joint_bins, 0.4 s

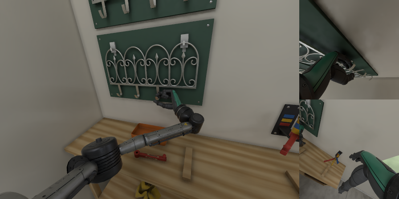R joints -3 129 67 71 -70 105 -163, 420 -349 563, 0 0 -100, 100 0 0, 96, tips 15 -12 123, 21 106 124, 4 106 125, -13 107 122, -28 104 102. L joints 78 12 -72 69 -42 -101 12, 678 192 230, 10 99 2, -91 10 -41, 19, tips 15 -30 124, 24 -64 125, 6 -64 125, -10 -41 65, -22 -40 58. Torso joints 188. Base. Head 21 14. Camera 178 33 467, 84 34 -41, 34 -94 -7

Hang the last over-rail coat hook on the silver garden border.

128 128 128 128 128 128 128 255 128 128 128 128 128 128 128 128 128 128 128 128 128 128 128 129 119 128 122 126 125 128 51 128 128 128 128 128 128 128 128 128 128 128 129 129 129 129 128 128 128 128 128 128
